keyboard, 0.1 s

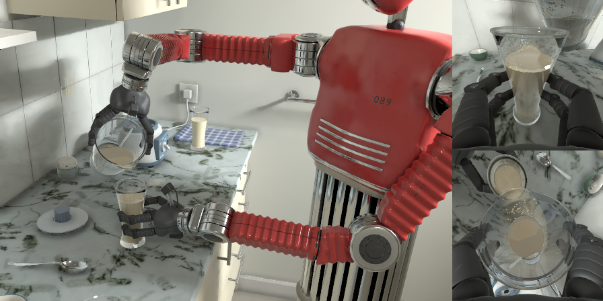R -244 403 1000, -27 96 2, -92 -25 -29, 119, tips 18 -68 146, 18 67 145, -18 61 148, -18 -60 148. L -203 563 924, -88 21 42, 43 0 90, 48, tips 18 32 146, 18 -32 146, -18 -29 146, -18 29 146. Camera 651, 2 38 92, 100 -5 0

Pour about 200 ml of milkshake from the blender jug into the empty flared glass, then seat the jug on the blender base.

R> r1 w1 k1 e1 x16 L> x15
